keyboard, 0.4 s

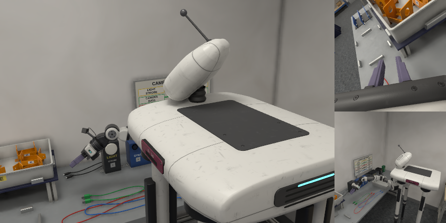R -444 644 1213, -79 57 -22, -11 22 97, 26. Base. Camera 838, -1 32 95, 100 3 0

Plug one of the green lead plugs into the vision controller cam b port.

> d31 f55 w24 k9 q8 l12
